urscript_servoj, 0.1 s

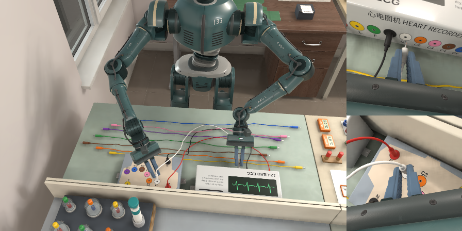R joints 70 30 -82 60 87 -41 -17, 677 -148 90, 48 42 -77, 66 -75 0, 11. L joints 83 37 -125 101 11 -55 -69, 563 192 46, 77 2 -64, 1 -100 -1, 11. Torso joints 490. Base. Camera 1301 48 1145, -66 -12 -74, -13 99 -4
servoj([1.2192, 0.5197, -1.4342, 1.0418, 1.5170, -0.7086, -0.2996]) # right
rq_move(230) # right
servoj([1.4548, 0.6487, -2.1879, 1.7543, 0.1943, -0.9523, -1.2030]) # left
rq_move(231) # left
set_torso([0.490])
set_base([0.000, 0.000, 0.0000])

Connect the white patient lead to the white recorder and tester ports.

servoj([1.2124, 0.5215, -1.4323, 1.0417, 1.5180, -0.7017, -0.3049]) # right
rq_move(255) # right
servoj([1.4540, 0.6486, -2.1873, 1.7489, 0.1961, -0.9490, -1.2033]) # left
rq_move(255) # left
